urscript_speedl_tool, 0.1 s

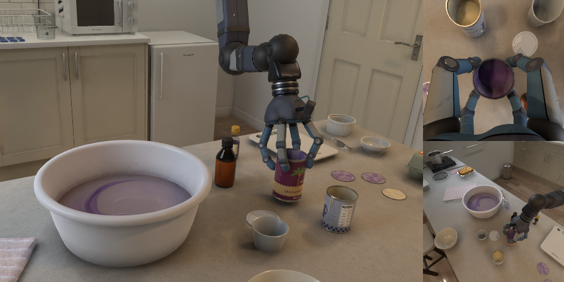R 201 403 868, 13 92 -38, -88 28 38, 63, tips 0 -40 146, 39 0 146, 0 39 146, -39 0 146. Base. Camera 1405, 2 38 92, 100 -6 0

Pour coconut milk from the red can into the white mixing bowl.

speedl(in_tool([0.081, -0.031, -0.161, 0.04, 0.12, 0.08]), a=5)
rq_move(173)
set_thumb([0.000, 0.000, 0.000])
set_index([0.000, 0.000, 0.000])
set_middle([0.000, 0.000, 0.000])
set_ring([0.000, 0.000, 0.000])
set_base([0.000, 0.000, 0.00])
